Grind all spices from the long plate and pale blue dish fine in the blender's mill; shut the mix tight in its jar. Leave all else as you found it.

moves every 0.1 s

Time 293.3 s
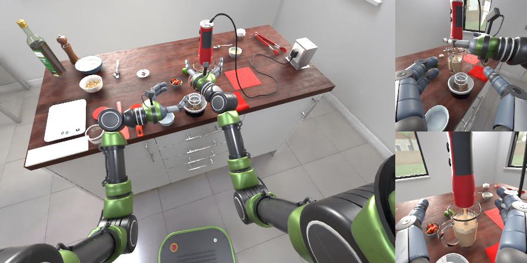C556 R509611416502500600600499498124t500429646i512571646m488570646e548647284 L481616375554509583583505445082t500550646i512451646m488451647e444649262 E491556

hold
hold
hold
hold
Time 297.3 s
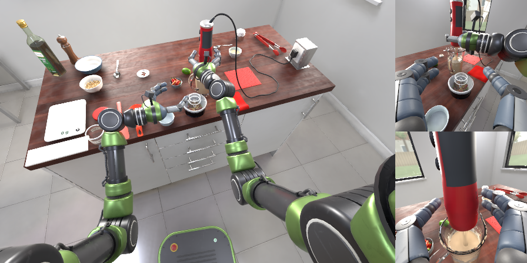C556 R511611432506500600600500494072t500455645i512543646m488545646e545641296 L481616375554509583583505445082t500550646i512451646m488451647e444649261 E491556

Rt500506500i500495500m500495500
Rt500505500i500495500m500495500
Rt500505500i500495500m500495500
Rt500505500i500495500m500495500
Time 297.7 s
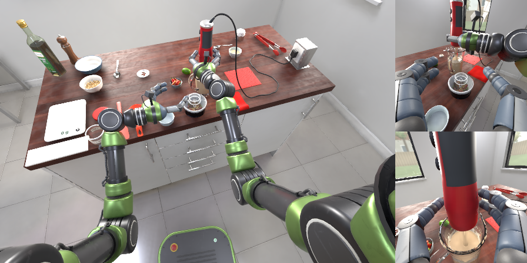C556 R511611432506500600600500494062t500460645i512538646m488540646e545641296 L481616375554509583583505445082t500550646i512451646m488451647e444649261 E491556

Rt500505500i500495500m500495500
Rt500505500i500495500m500495500
Rt500500501i500500501m500495500
Rt500504500i500497500m500497500
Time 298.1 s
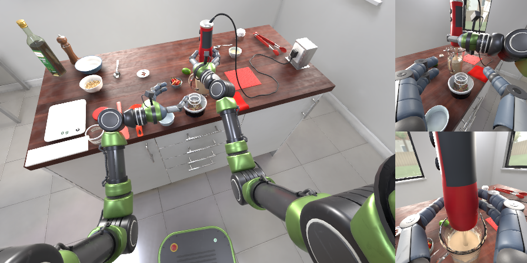C556 R511611432506500600600500494056t500463646i512536647m488536646e545641296 L481616375554509583583505445082t500550646i512451646m488451647e444649261 E491556

Rt500515497i500489498m500490499
Rt500525493i500482496m500483497
Rt500527491i500480495m500480495
Rt500527492i500478495m500478495
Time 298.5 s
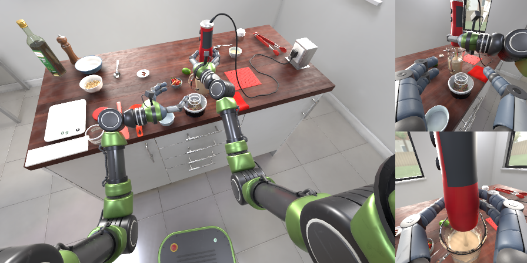C556 R511611432506500600600500494051t500466645i512535646m488535646e545641296 L481616375554509583583505445082t500550646i512451646m488451647e444649261 E491556

hold
hold
hold
hold
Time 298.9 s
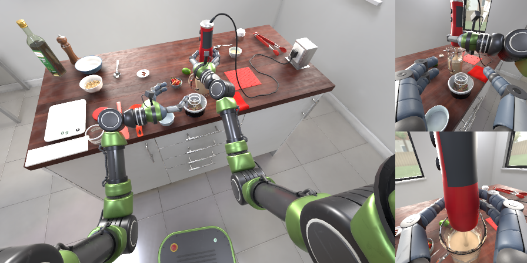C556 R511611432506500600600500494051t500467645i512535646m488535646e545641296 L481616375554509583583505445082t500550646i512451646m488451647e444649261 E491556

hold
hold
hold
R500499498
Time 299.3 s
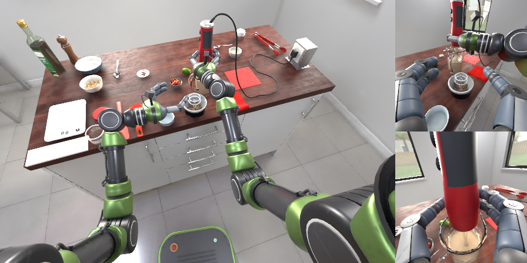C556 R511611432506500600600500494051t500467645i512535646m488535646e545641296 L481616375554509583583505445082t500550646i512451646m488451647e444649261 E491556

hold
hold
R500497498
R500495498
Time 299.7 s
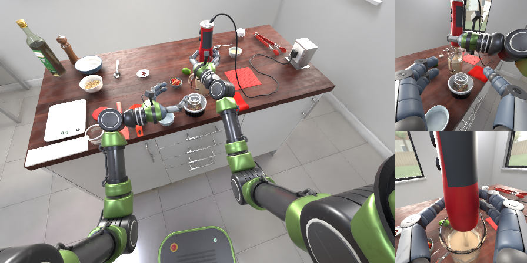C556 R511611432506500600600500494051t500467645i512535646m488535646e545641296 L481616375554509583583505445082t500550646i512451646m488451647e444649261 E491556

R500493498
R500491498
R500489498
R500487498
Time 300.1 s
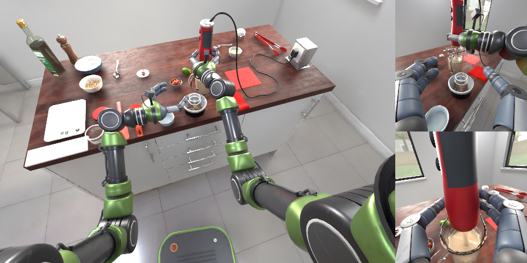C556 R511610431506500600600500494051t500467645i512535646m488535646e545641296 L481616375554509583583505445082t500550646i512451646m488451647e444649261 E491556

R500488498
R500488498
R500488498
R500488498
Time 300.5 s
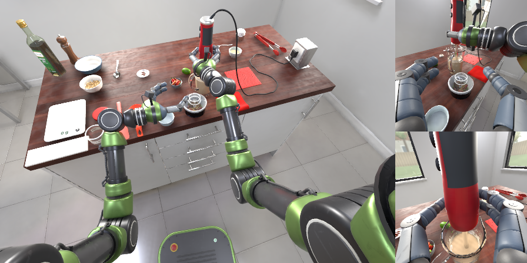C556 R511607431506500600600500494051t500467645i512535646m488535646e545641297 L481616375554509583583505445082t500550646i512451646m488451647e444649261 E491556

R500489499
R500490498
R500490498
R500490498
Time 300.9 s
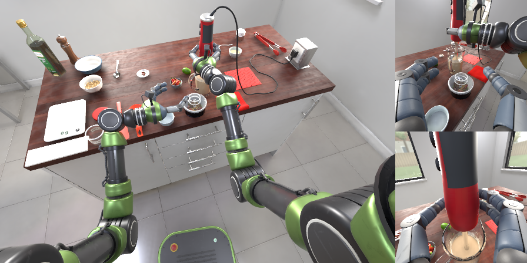C556 R511604431506500600600500494051t500467645i512535646m488535646e545640297 L481616375554509583583505445082t500550646i512451646m488451647e444649261 E491556

R500490498
R500491498
R500491498
R500491498
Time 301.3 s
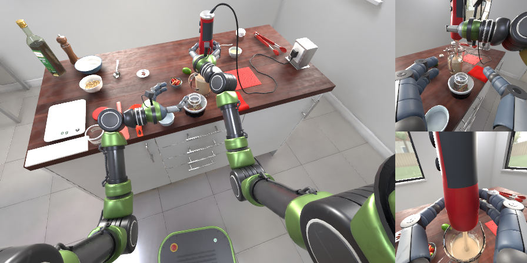C556 R511602431506500600600500494051t500467645i512535646m488535646e545640298 L481616375554509583583505445082t500550646i512451646m488451647e444649261 E491556

R500490498
R500490498
R500490498
R500490499
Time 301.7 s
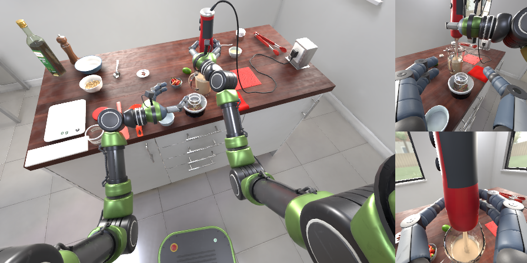C556 R511600431506500600600500494051t500467645i512535646m488535646e544639299 L481616375554509583583505445082t500550646i512451646m488451647e444649261 E491556

R500490499
R501490498
R501490498
R500490498
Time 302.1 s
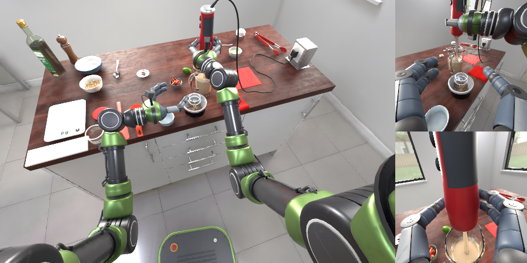C556 R511598431506500600600500494051t500467645i512535646m488535646e544639300 L481616375554509583583505445082t500550646i512451646m488451647e444649261 E491556

R500490498
R500491498
R500491498
R500490498
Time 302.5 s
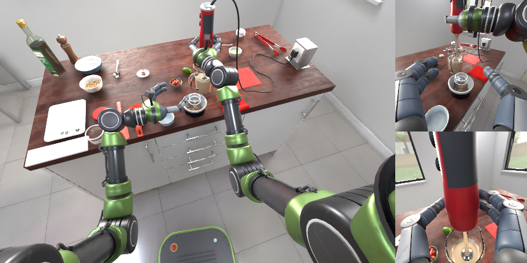C556 R511596431506500600600500494051t500467645i512535646m488535646e544638301 L481616375554509583583505445082t500550646i512451646m488451647e444649261 E491556

R500490498
R500490498
R500490498
R500490498
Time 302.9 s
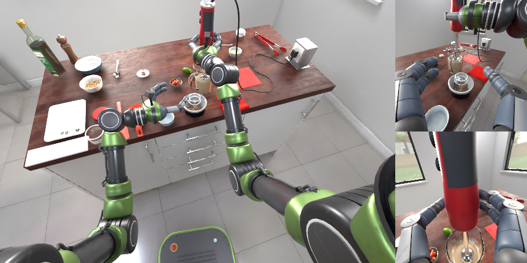C556 R511594431506500600600500494051t500467645i512535646m488535646e544638302 L481616375554509583583505445082t500550646i512451646m488451647e444649261 E491556

R500490498
R500490498
R500487498
R500484498
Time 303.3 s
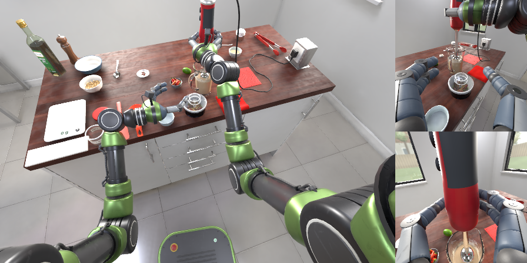C556 R511591431506500600600500494051t500467645i512535646m488535646e543637303 L481616375554509583583505445082t500550646i512451646m488451647e444649261 E491556

R500481498
R500480498
R500480498
R500479498
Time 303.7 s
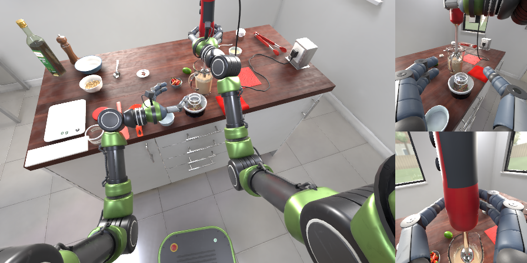C556 R511586431506500600600500494051t500467645i512535646m488535646e543635305 L481616375554509583583505445082t500550646i512451646m488451647e444649261 E491556

R500479498
R500480498
R500485498
R500491498
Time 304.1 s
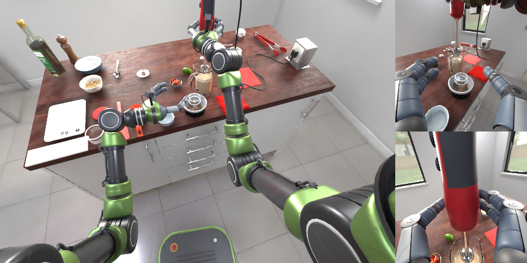C556 R511580431506500600600500494051t500467645i512535646m488535646e542634308 L481616375554509583583505445082t500550646i512451646m488451647e444649261 E491556

hold
hold
Rt500525493m500477494
hold
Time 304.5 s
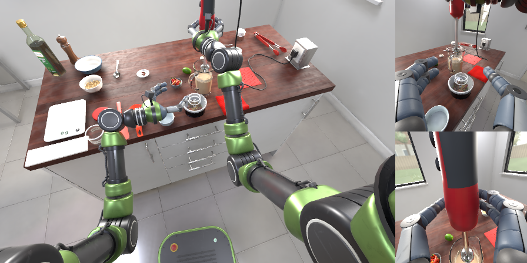C556 R511580431506500600600500494051t500467645i512535646m488535646e542633308 L481616375554509583583505445082t500550646i512451646m488451647e444649261 E491556

hold
hold
R500496498
hold
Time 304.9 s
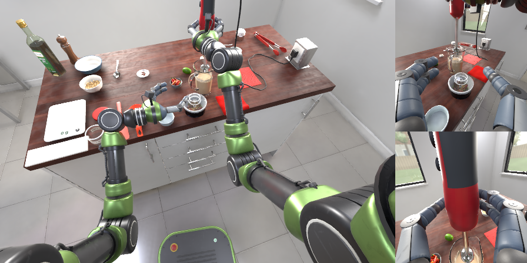C556 R511580431506500600600500494051t500467645i512535646m488535646e542633308 L481616375554509583583505445082t500550646i512451646m488451647e444649261 E491556

hold
hold
hold
hold
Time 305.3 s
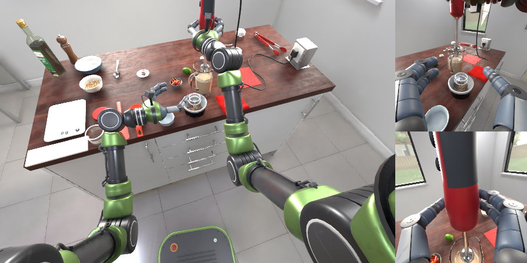C556 R511580431506500600600500494051t500467645i512535646m488535646e542633308 L481616375554509583583505445082t500550646i512451646m488451647e444649261 E491556

hold
R500483497
R500469497
R499456494500499500500
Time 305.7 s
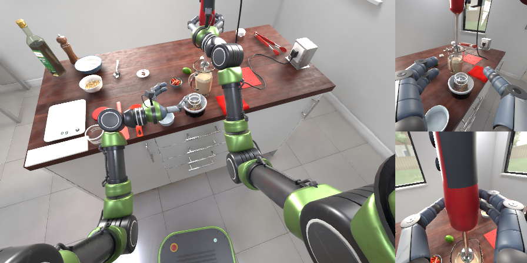C556 R511575431506500600600500494051t500467645i512535646m488535646e542632310 L481616375554509583583505445082t500550646i512451646m488451647e444649261 E491556

R497453489500496500500
R494455476500490500500
R490459463500484500500
R488470454500481500500
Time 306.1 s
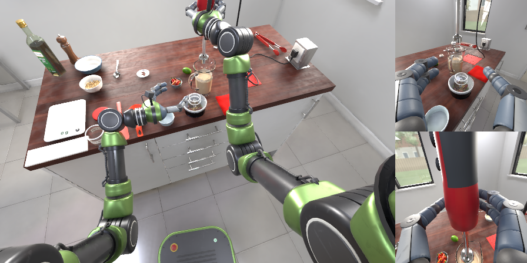C556 R508562423495500600600500505051t500467645i512535646m488535646e542628314 L481616375554509583583505445082t500550646i512451646m488451647e445649261 E491556

R486484452500479500500
R487504454500480499500
R487522457500481499500
R488537460500482500500
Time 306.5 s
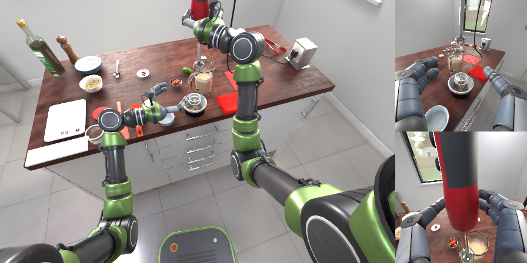C556 R504562411475500597597500525051t500467645i512534646m488535646e545631311 L481616375554509583583505445082t500550646i512451646m488451647e444649261 E491556

R489547463500483500500
R491550467500485500500
R492549472500488500500
R495544481500492500500
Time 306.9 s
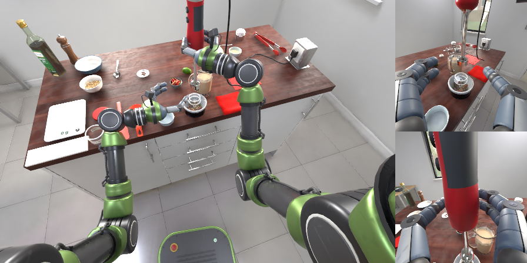C556 R500579399458500591591500542051t500467645i512534646m488535646e549640298 L481616375554509583583505445082t500550646i512451646m488451647e444649261 E491556

R497537489
R499525495
hold
hold
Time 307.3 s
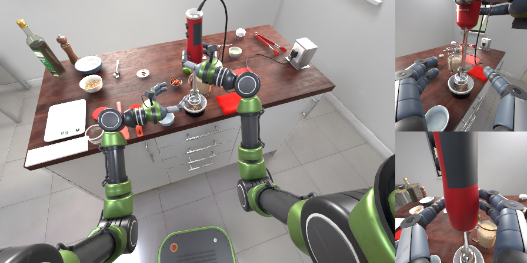C556 R500588398456500590590500544051t500467645i512535646m488535646e550644291 L481616375554509583583505445082t500550646i512451646m488451647e444649261 E491556

hold
hold
hold
hold
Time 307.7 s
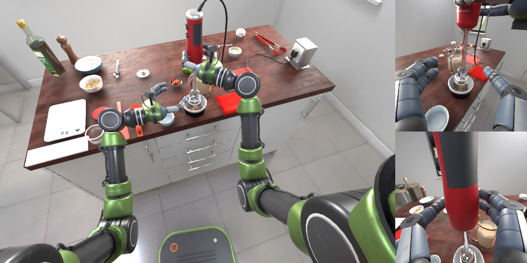C556 R500588398456500590590500544051t500467645i512535646m488535646e550644291 L481616375554509583583505445082t500550646i512451646m488451647e444649261 E491556

hold
hold
hold
hold
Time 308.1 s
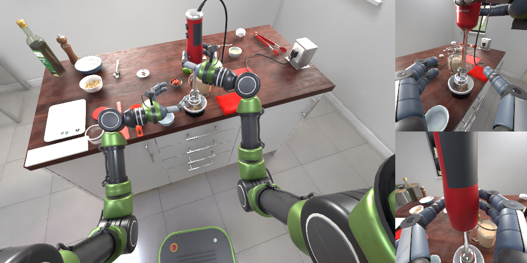C556 R500588398456500590590500544051t500467645i512535646m488535646e550644291 L481616375554509583583505445082t500550646i512451646m488451647e444649261 E491556

hold
hold
hold
hold
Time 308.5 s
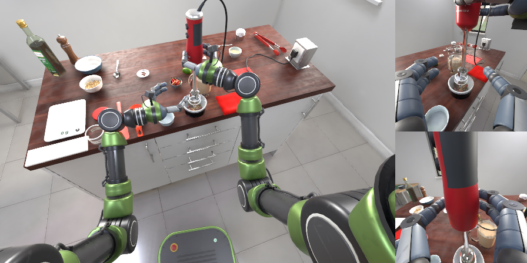C556 R500588398456500590590500544051t500467645i512535646m488535646e550644291 L481616375554509583583505445082t500550646i512451646m488451647e444649261 E491556

hold
hold
hold
hold
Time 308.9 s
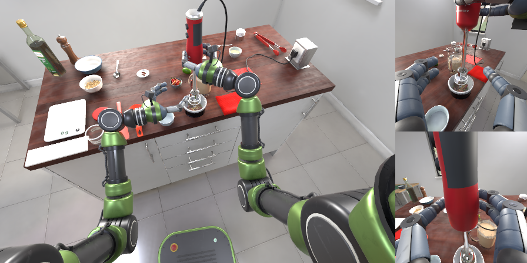C556 R500588398456500590590500544051t500467645i512535646m488535646e550644291 L481616375554509583583505445082t500550646i512451646m488451647e444649261 E491556

hold
hold
hold
hold
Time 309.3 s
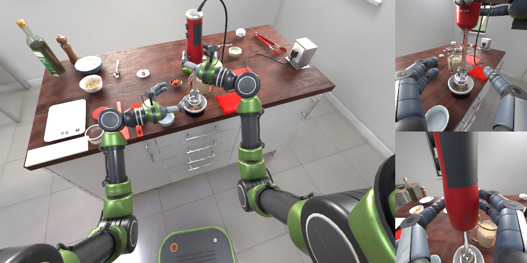C556 R500588398456500590590500544051t500467645i512535646m488535646e550644291 L481616375554509583583505445082t500550646i512451646m488451647e444649261 E491556

hold
hold
hold
hold
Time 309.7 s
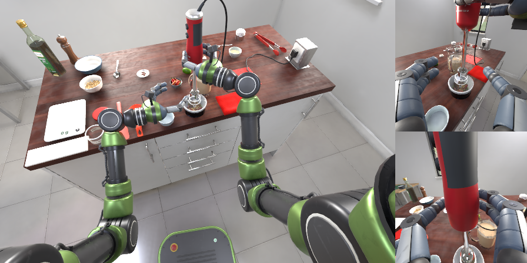C556 R500588398456500590590500544051t500467645i512535646m488535646e550644291 L481616375554509583583505445082t500550646i512451646m488451647e444649261 E491556

hold
hold
hold
hold
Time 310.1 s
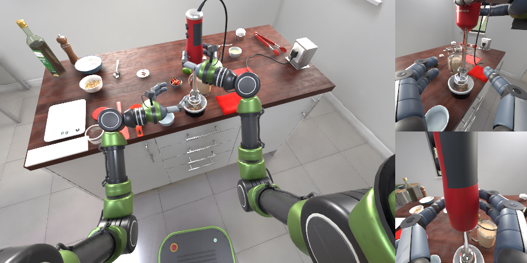C556 R500588398456500590590500544051t500467645i512535646m488535646e550644291 L481616375554509583583505445082t500550646i512451646m488451647e444649261 E491556

hold
hold
hold
hold
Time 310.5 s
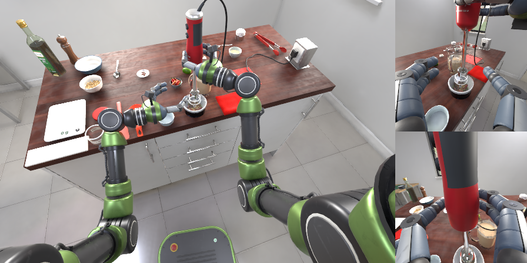C556 R500588398456500590590500544051t500467645i512535646m488535646e550644291 L481616375554509583583505445082t500550646i512451646m488451647e444649261 E491556

hold
hold
hold
hold
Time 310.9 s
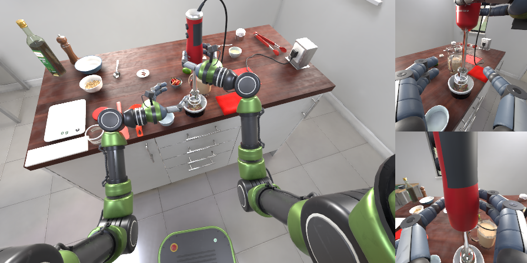C556 R500588398456500590590500544051t500467645i512535646m488535646e550644291 L481616375554509583583505445082t500550646i512451646m488451647e444649261 E491556

hold
hold
hold
Rt500524494m500476493
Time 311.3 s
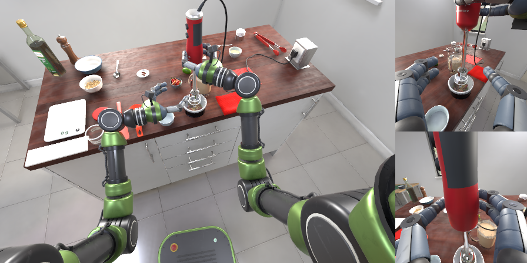C556 R500588398456500590590500544051t500467645i512535646m488535646e550644291 L481616375554509583583505445082t500550646i512451646m488451647e444649261 E491556

hold
hold
hold
hold
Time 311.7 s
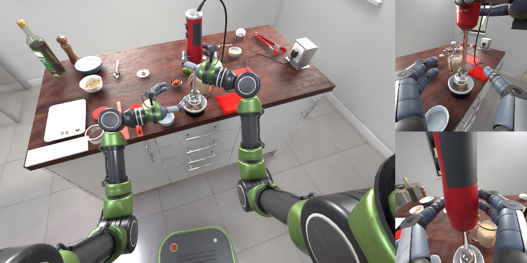C556 R500588398456500590590500544051t500466645i512534646m488535646e550644291 L481616375554509583583505445082t500550646i512451646m488451647e444649261 E491556

hold
hold
hold
hold
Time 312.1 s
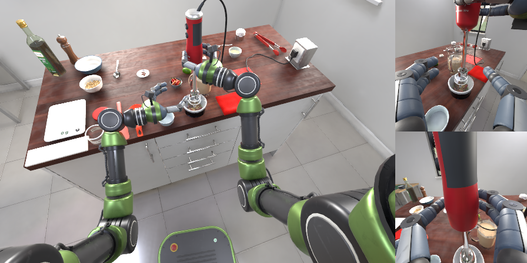C556 R500588398456500590590500544051t500466645i512534646m488535646e550644291 L481616375554509583583505445082t500550646i512451646m488451647e444649261 E491556

hold
hold
hold
hold
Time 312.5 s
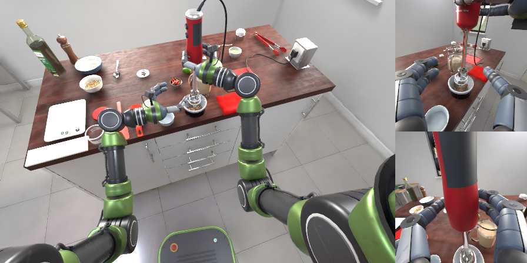C556 R500588398456500590590500544051t500466645i512534646m488535646e550644291 L481616375554509583583505445082t500550646i512451646m488451647e444649261 E491556

hold
hold
hold
hold
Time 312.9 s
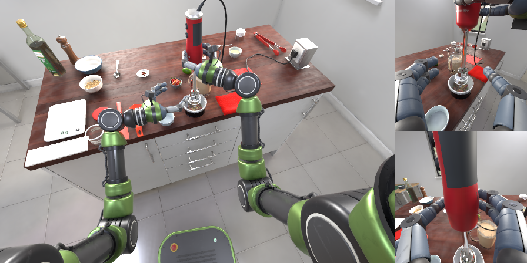C556 R500588398456500590590500544051t500466645i512534646m488535646e550644291 L481616375554509583583505445082t500550646i512451646m488451647e444649261 E491556

R499499499
R499500501
R499502502
R499502503
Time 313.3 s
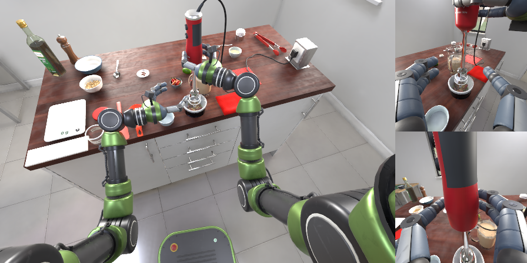C556 R499589399456500590590500544051t500466645i512534646m488535646e550644291 L481616375554509583583505445082t500550646i512451646m488451647e444649261 E491556

R499503503
R499503503
R499504503
R499504501
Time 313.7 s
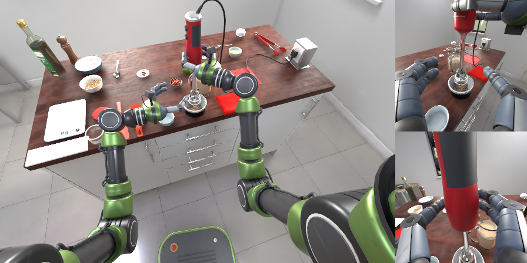C556 R499591400456500590590500544051t500466645i512534646m488535646e550644291 L481616375554509583583505445082t500550646i512451646m488451647e444649261 E491556

R499504500
R500505499
R500505498
R500505498
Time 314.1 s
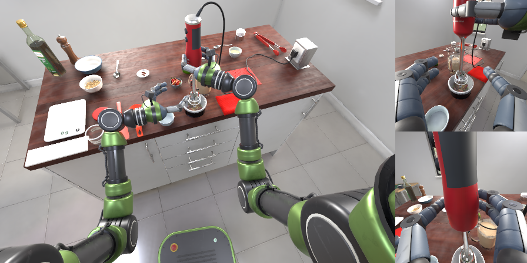C556 R499593401456500590590500544051t500466645i512534646m488535646e550645290 L481616375554509583583505445082t500550646i512451646m488451647e444649261 E491556

R500505498
R500507499
R500498499
hold
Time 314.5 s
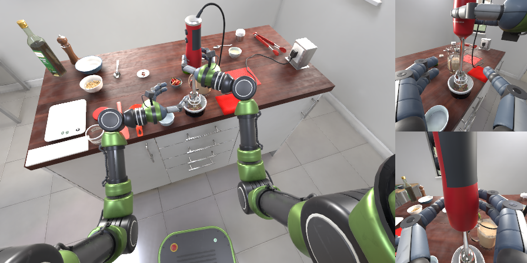C556 R493601400456500590590500544051t500466645i512534646m488535646e544653289 L475623375555509583583505445082t500550646i512451646m488451647e438657261 E491556

hold
R500498500500500500500
hold
R500498498
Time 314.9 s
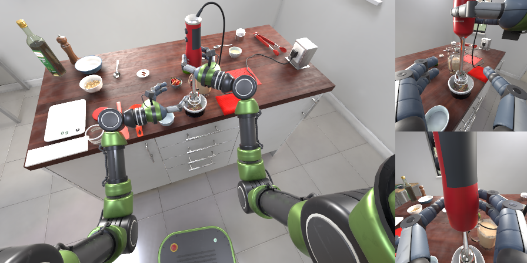C556 R499593401456500590590500544051t500466645i512534646m488535646e550645290 L481616375554509583583505445082t500550646i512451646m488451647e444649261 E491556

hold
hold
hold
R500497499
